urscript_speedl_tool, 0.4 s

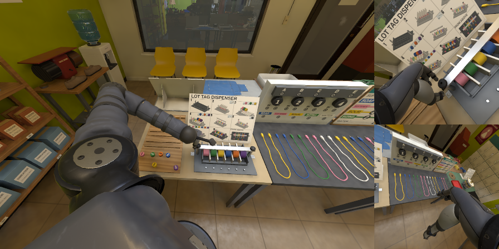R 524 176 71, 0 100 0, 72 0 70, 96, tips 15 -12 123, 21 106 124, 4 106 125, -13 107 122, -28 104 102. L 50 580 414, -1 100 0, -34 0 -94, 18, tips 15 -24 124, 15 -71 126, 7 -43 71, -10 -41 61, -21 -38 57. Base. Head 46 45. Camera 680, 0 71 70, 100 0 0

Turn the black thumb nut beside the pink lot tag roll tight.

speedl(in_tool([0.000, 0.000, 0.000, 0.00, 0.00, 0.00]), a=5) # right
rq_move(0) # right
set_thumb([0.000, 0.000, 0.000]) # right
set_index([0.000, 0.000, 0.000]) # right
set_middle([0.000, 0.000, 0.000]) # right
set_ring([0.000, 0.000, 0.000]) # right
set_little([0.000, 0.000, 0.000]) # right
speedl(in_tool([0.027, 0.036, 0.000, 0.00, 0.00, -0.04]), a=5) # left
rq_move(207) # left
set_thumb([0.000, 0.000, 0.000]) # left
set_index([0.000, 0.000, 0.000]) # left
set_middle([0.000, 0.001, 0.008]) # left
set_ring([0.000, -0.001, 0.005]) # left
set_little([-0.002, -0.001, 0.003]) # left
set_base([0.000, 0.000, 0.000])
set_head([0.00, 0.00])
